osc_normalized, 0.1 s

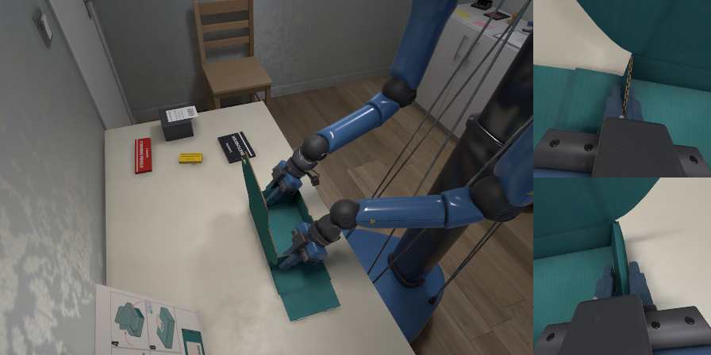R 512 -114 42, 62 3 -78, 5 -100 0, 21. L 522 108 26, 66 2 -75, 4 -100 0, 6. Base. Camera 686 506 825, -18 -66 -73, -97 25 1

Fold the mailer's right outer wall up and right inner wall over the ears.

[0.001, -0.006, 0.001, -0.063, 0.003, -0.006, 0.56, 0.000, 0.000, 0.000, 0.000, 0.000, 0.000, 1.00, 0.000, 0.000, 0.000]
